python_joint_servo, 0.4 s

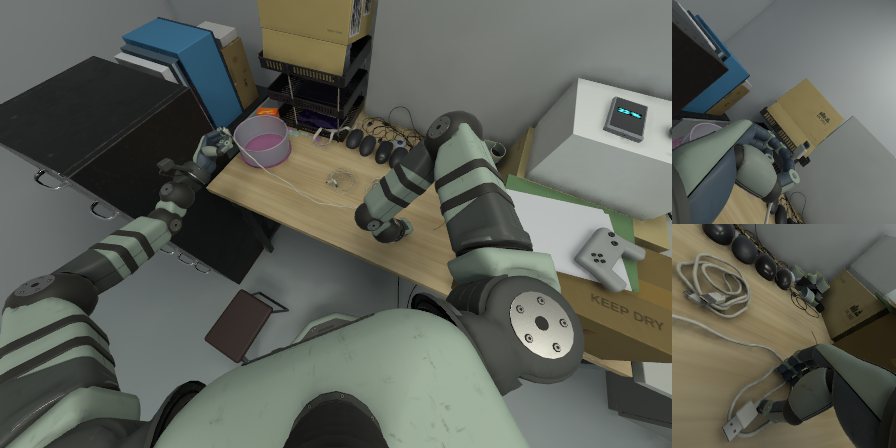R joints 96 25 34 120 78 30 90, 364 -316 763, 9 1 -100, 20 -98 1, 40, tips 12 13 104, 17 66 105, 4 65 105, -10 65 102. L joints 73 37 77 70 -37 -19 7, 648 72 1046, 1 -97 25, -100 -1 -1, 0, tips 14 -32 91, 16 -42 92, 5 -38 53, -8 -36 47. Torso joints 727. Camera 116 -21 1441, 45 -16 -88, -33 -94 0
right.servo_j([1.682, 0.433, 0.587, 2.087, 1.356, 0.518, 1.566])
right.gripper.move(0.040)
right.move_thumb(0.012, 0.013, 0.104)
right.move_index(0.017, 0.066, 0.105)
right.move_middle(0.004, 0.065, 0.105)
right.move_ring(-0.010, 0.065, 0.102)
left.servo_j([1.277, 0.647, 1.341, 1.224, -0.647, -0.326, 0.122])
left.gripper.move(0.000)
left.move_thumb(0.014, -0.032, 0.091)
left.move_index(0.016, -0.042, 0.092)
left.move_middle(0.005, -0.038, 0.053)
left.move_ring(-0.008, -0.036, 0.047)
torso.move(0.727)

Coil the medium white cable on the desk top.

right.servo_j([1.692, 0.406, 0.569, 2.056, 1.321, 0.444, 1.615])
right.move_middle(0.003, 0.066, 0.106)
right.move_ring(-0.011, 0.065, 0.102)
left.servo_j([1.262, 0.635, 1.343, 1.205, -0.657, -0.334, 0.121])
left.move_thumb(0.017, -0.048, 0.081)
left.move_index(0.019, -0.029, 0.082)
left.move_ring(-0.008, -0.036, 0.048)
torso.move(0.728)
